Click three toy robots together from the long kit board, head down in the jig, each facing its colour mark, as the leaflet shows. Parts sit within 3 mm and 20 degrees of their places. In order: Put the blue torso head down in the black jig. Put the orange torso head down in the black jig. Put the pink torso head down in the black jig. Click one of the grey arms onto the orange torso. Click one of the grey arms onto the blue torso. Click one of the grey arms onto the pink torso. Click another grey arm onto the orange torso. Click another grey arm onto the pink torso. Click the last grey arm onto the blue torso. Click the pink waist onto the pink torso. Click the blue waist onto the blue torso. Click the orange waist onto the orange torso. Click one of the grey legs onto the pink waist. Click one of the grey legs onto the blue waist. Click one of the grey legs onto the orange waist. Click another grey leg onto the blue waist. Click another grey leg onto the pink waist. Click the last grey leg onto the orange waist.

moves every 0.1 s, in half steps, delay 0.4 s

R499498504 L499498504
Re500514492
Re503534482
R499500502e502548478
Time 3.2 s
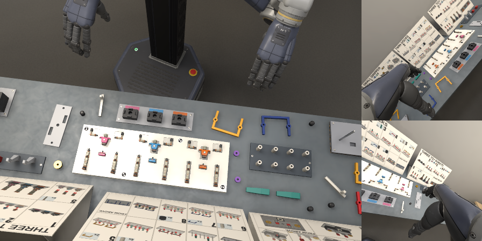C569 R451674373500600500460500408096t515488623i521606624m504606625r487607622l472604602e387630421 L558682357500600500541500591096t515512623i521394624m504394625r487393622l472396602e581697416

Re507550477
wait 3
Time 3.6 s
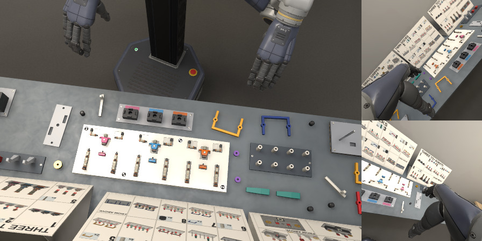C569 R451674373500600500460500408096t515488623i521606624m504606625r487607622l472604602e387633419 L558682357500600500541500591096t515512623i521394624m504394625r487393622l472396602e581697416

B501500501
B506499504
B516498509
B526497515
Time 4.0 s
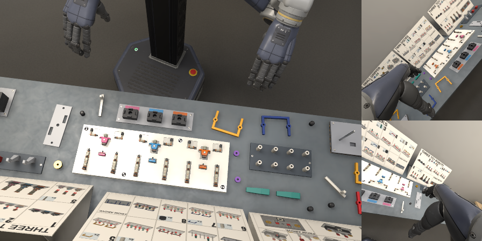C569 R451674373500600500460500408096t515488623i521606624m504606625r487607622l472604602e387640417 L558682357500600500541500591096t515512623i521394624m504394625r487393622l472396602e581697416

B534497521
B542496526
B548495529
B552495532
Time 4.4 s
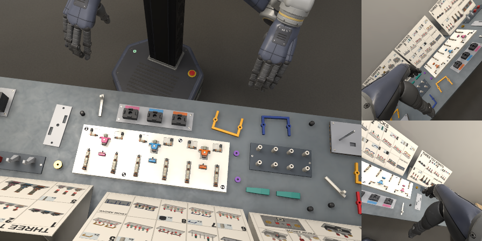C569 R451674370500600500462500408096t515488623i521606624m504606625r487607622l472604602e386640413 L558682356500600499539501592096t515512623i521394624m504394625r487393622l472396602e581697414

B555495534
B556495535
B555495534
B552495532
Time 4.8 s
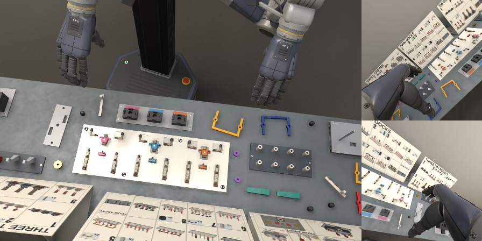C569 R450674350500600500469500405096t515488623i521606624m504606625r487607622l472604602e383640390 L558682345500600500531500595096t515512623i521394624m504394625r487393622l472396602e576697406

B548496529
B542496526
B535496521
B526497516
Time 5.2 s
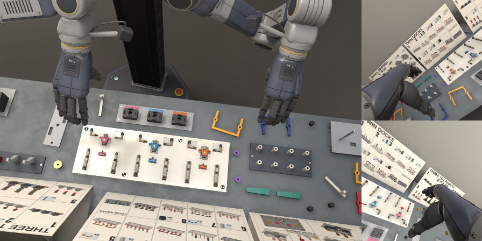C569 R452674325500600500479500402096t515488623i521606624m504606625r487607622l472604602e381640359 L560682332500600500521500598096t515512623i521394624m504394625r487393622l472396602e572697395

B517498510
B507499505
hold
hold
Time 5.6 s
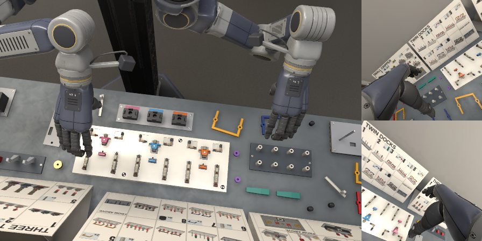C569 R455674308500600501487500401096t515488623i521606624m504606625r487607622l472604602e382640335 L562682323500600500514500599096t515512623i521394624m504394625r487393622l472396602e569697387

hold
hold
hold
hold
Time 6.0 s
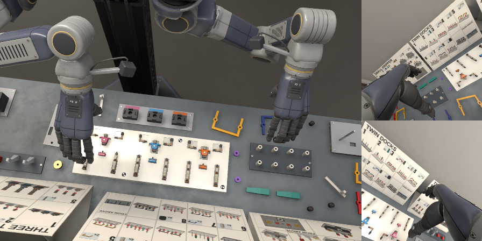C569 R456674306500600500488500401096t515488623i521606624m504606625r487607622l472604602e383639329 L563682322500600500512500599096t515512623i521394624m504394625r487393622l472396602e568697385

hold
hold
hold
R498500501i498500500m500488501r500494501l500499500
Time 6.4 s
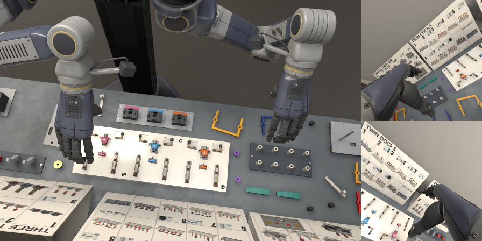C569 R456674306500600500488500401096t515488623i521606624m504606625r487607622l472604602e382640329 L563682322500600500512500599096t515512623i521394624m504394625r487393622l472396602e569697384

Ri496500500m500457488r500467498l502482507
Ri495500500m502441464r502438474l505451500
Rm502454454r502444453l507437475
Ri498500500m502479464r503467451l505454453
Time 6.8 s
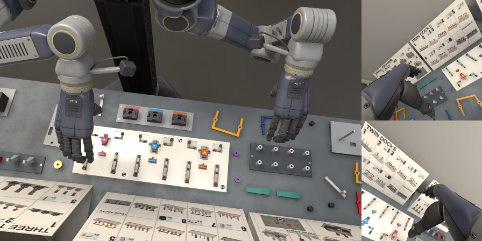C569 R456674306500600500488500401096t515488623i521606624m504606625r487607622l472604602e382640329 L563682322500600500512500599096t515512623i521394624m504394625r487393622l472396602e569697384

Rm501495484r502492471l503482460
Rm500498493l500499479
Rm500499495l501500496
R498504499501504496500t500507501i499493501r500501496l501501496 L498498501
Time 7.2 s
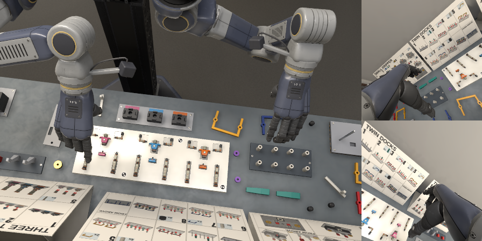C569 R456674306500600500488500401072t515488623i516604624m506546587r490543588l477545593e382640329 L563682322500600500512500599096t515512623i521394624m504394625r487393622l472396602e569697384

R502514494505510491500t500512501i499489501e493492504
R503526488508516486500t500513501i500488501l500501498e491496504
R504534485510522480500t500513500i500487500
R507540483512526479500t500513500i500487500
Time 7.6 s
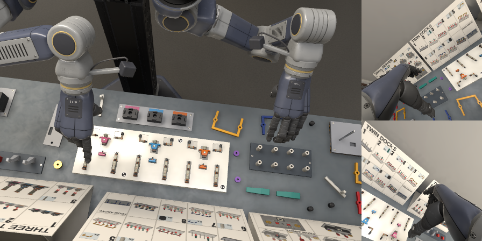C569 R456674306500600500488500401071t515488623i516605624m506543575r490539570l479538562e382640329 L563682322500600500512500599096t515512623i521394624m504394625r487393622l472396602e569697384

R507540483512526479500t500513500i500487500
R508540486512528479500t500513500i500487500
R506538485512530480500t500511500i500488500
R508536488512530480500t500509500i500493500
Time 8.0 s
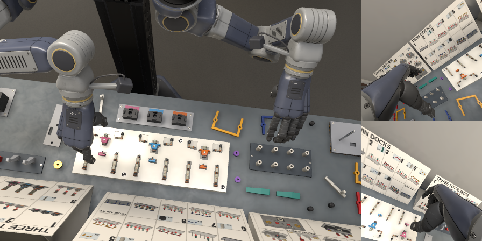C569 R458681303513599506475509404047t515504624i515589625m506543574r490540567l479539560e381641329 L563682322500600500512500599096t515512623i521394624m504394625r487393622l472396602e569697384

R509536490513530483500t500507500i500495500
R509536492513530485500t500502500i500497500
R509536492513530485500t500503500
R508534494513532485500t500506499i500493499r500500499l500500499
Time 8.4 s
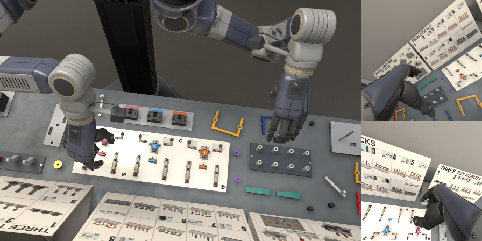C569 R461690299530595511457524413025t515519624i515573625m506543574r490540567l479539560e380649327 L563682322500600500512500599096t515512623i521394624m504394625r487393622l472396602e569697384

R509532496512532487500t500502500i500499500l501500500
R511530499512532487500t500506499i500493499l500500499e509532496
R510530501512532487500t500498500i500502500l500500501e513532498
R508530500512534489500e515532498
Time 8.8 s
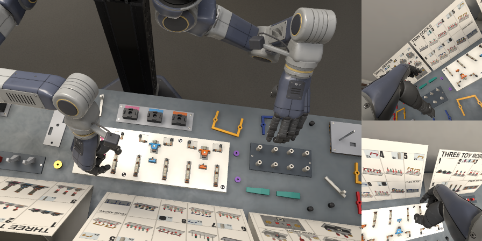C569 R463698297544589512442538428018t515523624i515570625m506543574r490540567l479539560e382656326 L563682322500600500512500599096t515512623i521394624m504394625r487393622l472396602e569697384

R508528500511534491500
R509528505513534491500
R510526507513534491500
R510524507512534493500
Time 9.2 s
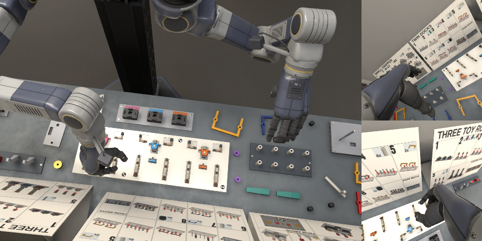C569 R467704296555583508431550448013t515527624i515567625m506543574r490540566l479539559e384663326 L563682322500600500512500599096t515512623i521394624m504394625r487393622l472396602e569697384

R510522507512534493500
R510522509512534493500
R509522511510534495500
R509520511512534495500
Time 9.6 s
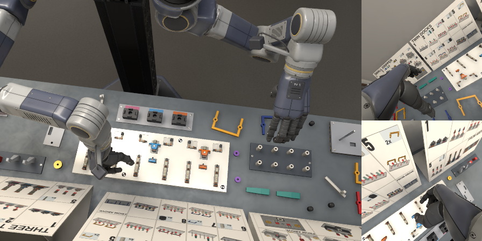C569 R469711296561579500424559473016t515525624i515569625m506543574r490540566l479539560e386668326 L563682322500600500512500599096t515512623i521394624m504394625r487393622l472396602e568697384

R511518512512534495500
R511518513511534497500
R509518513513534498500
R509516513513534498500
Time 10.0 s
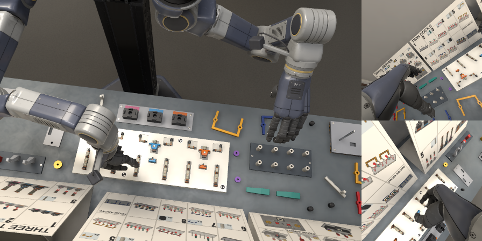C569 R472716297563577491423564499017t515524624i515569625m506543574r490540566l479539560e389672326 L563682322500600500512500599096t515512623i521394624m504394625r487393622l472396602e568697384

R509516513513536498500
R509514513513536498500
R507512512513534498500
R506512514513534498500
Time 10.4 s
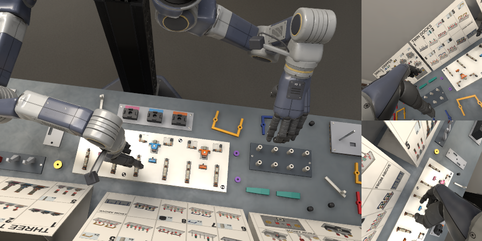C569 R475720299561577482428564526017t515524624i515569625m506543574r490540566l479539560e393676326 L563682322500600500512500599096t515512623i521394624m504394625r487393622l472396602e568697384

R506512514513534499500e513518504
R505510512513534499500e515520504
R505510510515534500500
R505510510515534500500
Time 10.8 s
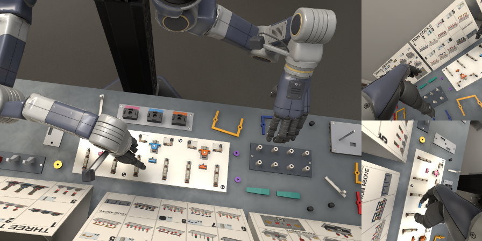C569 R477723301556578473439561550017t515524624i515569625m506543574r490540566l479539560e396679327 L563682322500600500512500599096t515512623i521394624m504394625r487393622l472396602e568697384

R505508512515532500500
R505506512515532500500
R504506509515534500500
R504506509515534500500
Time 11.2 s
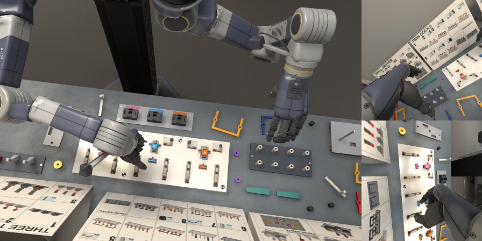C569 R478726303548581468455554571017t515524624i515569625m506543574r490540566l479539560e399683328 L563682322500600500512500599096t515512623i521394624m504394625r487393622l472396602e569697384

R503506511514534502500
R503504511516534502500
R503504511516532502500
R504502509516532502500
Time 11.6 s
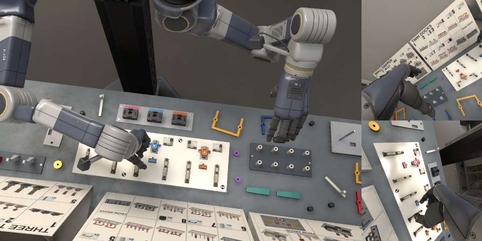C569 R479728304540585466475545586017t515524624i515569625m506543574r490540566l479539560e400685328 L563682322500600500512500599096t515512623i521394624m504394625r487393622l472396602e569697384

R504502509516534502500
R503500511516534502500
R503500511516532502500
R503500511516532502500
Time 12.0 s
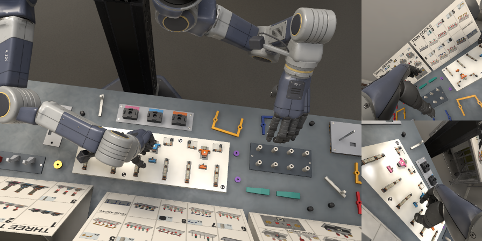C569 R480729306529590468498534594017t515524624i515569625m506543574r490540566l479539560e402687329 L563682322500600500512500599096t515512623i521394624m504394625r487393622l472396602e568697384

R502500513516532502500
R503498511516532502500
R504498509515534504500
R503498511517534505500
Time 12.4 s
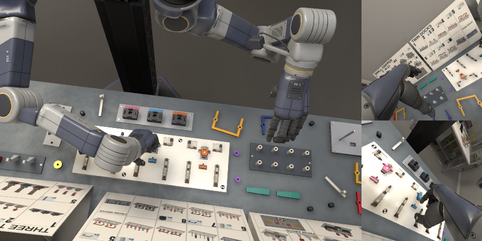C569 R480730308519594473522522595017t515524624i515569625m506543574r490540566l479539560e402688330 L563682322500600500512500599096t515512623i521394624m504394625r487393622l472396602e569697384

R503498511517532505500
R503498511517532505500e505514505
R504496509517532505500
R505498510517532505500
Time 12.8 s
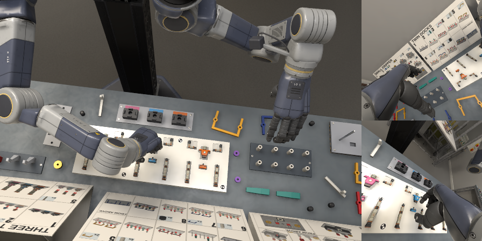C569 R481730311511598482545512589017t515524624i515569625m506543574r490540566l479539560e402690330 L563682322500600500512500599096t515512623i521394624m504394625r487393622l472396602e569697384

R504498509517532505500
R504498509517532505500
R504498509517532505500
R504498507517530505500
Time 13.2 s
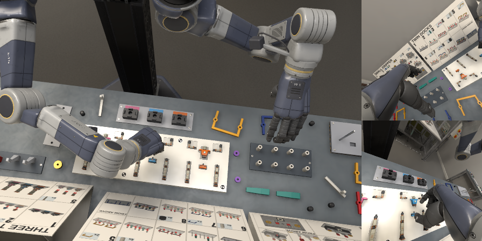C569 R482730313503600494565503576017t515524624i515569625m506543574r490540566l479539560e402693332 L563682322500600500512500599096t515512623i521394624m504394625r487393622l472396602e569697384

R502498507519530505500
R502498507519532505500
R504500507517532507500
R505500505517530507500
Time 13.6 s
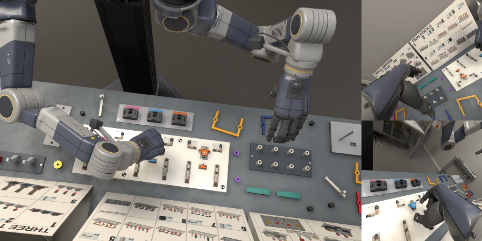C569 R483730315499600507582496558017t515524624i515569625m506543574r490540566l479539560e401695333 L563682322500600500512500599096t515512623i521394624m504394625r487393622l472396602e569697384

R503500505519530505500
R503500505519532505500
R503500505519532505500
R501502504519530505500
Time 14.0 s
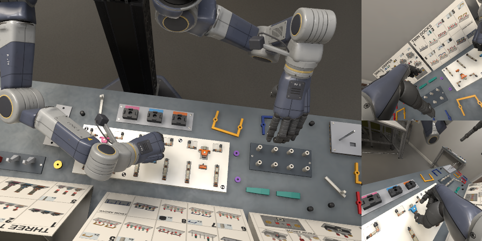C569 R484730317498598522593494536017t515524624i515569625m506543574r490540566l479539560e399697334 L563682322500600500512500599096t515512623i521394624m504394625r487393622l472396602e569697384

R501502502519530505500
R501502502517528507500
R501502502515522504500
R501502502510514503500
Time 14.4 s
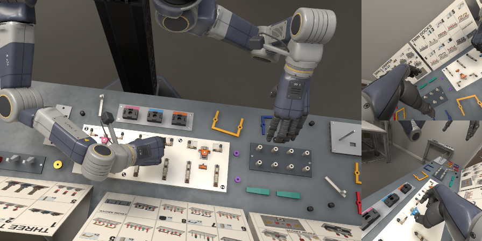C569 R486730318501593537599495512017t515524624i515569625m506543574r490540566l479539560e398700335 L563682322500600500512500599096t515512623i521394624m504394625r487393622l472396602e569697384

R499500502504506501500
hold
hold
hold
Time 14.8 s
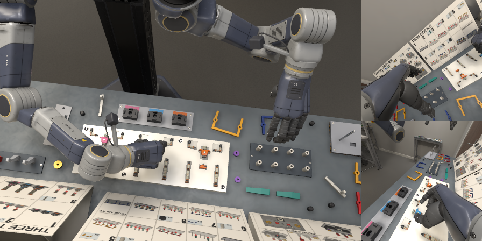C569 R486730318505588548600499492017t515524624i515569625m506543574r490540566l479539560e396702337 L563682322500600500512500599096t515512623i521394624m504394625r487393622l472396602e569697384

hold
R497498503
hold
R497498503
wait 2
R499500504502504501500
R499500502504506501500e503508505
hold
R499498504500502500500
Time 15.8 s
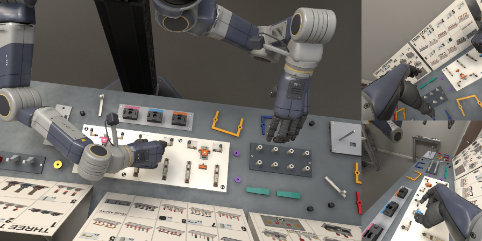C569 R486730318505587548600499491017t515524624i515569625m506543574r490540566l479539560e395702337 L563682322500600500512500599096t515512623i521394624m504394625r487393622l472396602e569697384

hold
hold
hold
R498504499502500501500
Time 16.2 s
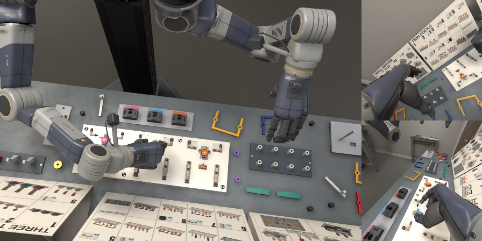C569 R486730318506587550599500488017t515524624i515569625m506543574r490540566l479539560e396703338 L563682322500600500512500599096t515512623i521394624m504394625r487393622l472396602e569697384

R501510498
R500520500
R499530502
R499534504
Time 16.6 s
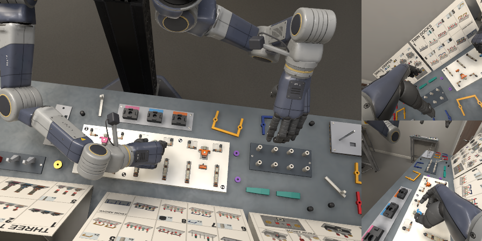C569 R486730319506587550599500488017t515524624i515569625m506543574r490540566l479539560e395704338 L563682322500600500512500599096t515512623i521394624m504394625r487393622l472396602e569697384

R497534503
R497534503
R499528502
R499518502
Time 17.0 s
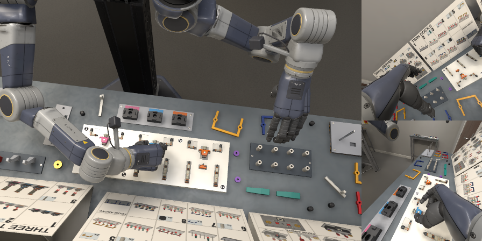C569 R487735318506586550599500488017t515524624i515569625m506543574r490540566l479539560e396705338 L563682322500600500512500599096t515512623i521394624m504394625r487393622l472396602e569697384

R498508501
hold
hold
Rt500503500i500498500
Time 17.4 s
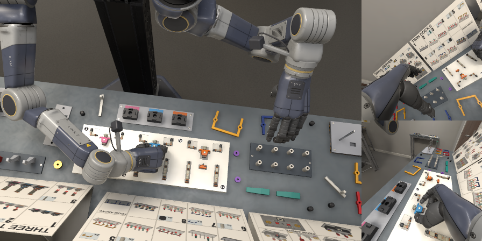C569 R487742318506586550599500488017t515524624i515569625m506543574r490540566l479539560e396707340 L563682322500600500512500599096t515512623i521394624m504394625r487393622l472396602e569697384

Rt500504500i500497500
hold
Rt500503500i500497500
Rt500503500i500497500
Ri500497500
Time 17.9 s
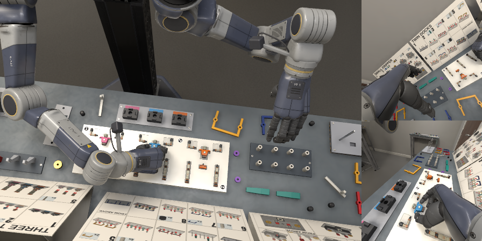C569 R487743318506586550599500488016t515525624i516569625m506543574r490540566l479539560e397707340 L563682322500600500512500599096t515512623i521394624m504394625r487393622l472396602e569697384

Rt500503500i500497500
Rt500503500i500497500
Rt500501500i500499500
Rt500504499i500495499l500500499
